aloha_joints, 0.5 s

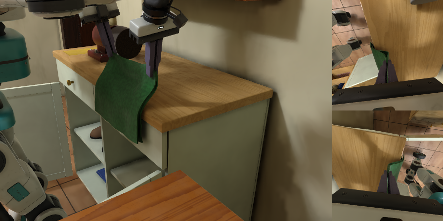R joints 112 83 -110 111 107 -76 -66, 412 -344 969, 12 31 -94, -99 -1 -13, 5. L joints 78 13 -74 104 75 -87 -5, 412 -79 970, 12 -31 -94, 99 -1 13, 5. Torso joints 366. Camera -40 -1062 1226, 52 75 -41, 82 -57 1
[1.367, 0.220, -1.285, 1.807, 1.317, -1.525, -0.079, 0.04, 1.956, 1.442, -1.917, 1.931, 1.860, -1.335, -1.143, 0.04, 0.366]

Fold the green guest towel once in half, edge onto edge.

[1.375, 0.127, -1.329, 1.447, 1.282, -1.476, -0.324, 0.02, 1.883, 1.173, -1.995, 1.647, 1.866, -1.191, -1.199, 0.02, 0.366]
